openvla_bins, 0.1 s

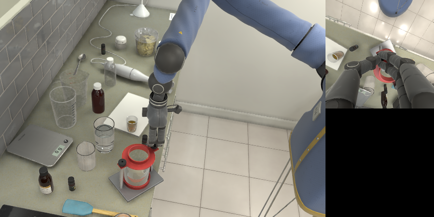R -32 113 1279, -9 74 66, 14 67 -73, 0, tips 0 -8 177, 15 6 177, -15 5 177. Base. Camera 2022, 8 -75 -66

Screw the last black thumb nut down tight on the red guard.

128 128 128 125 154 151 0 128 128 128 128 128 128 128 128 128 128 128 128
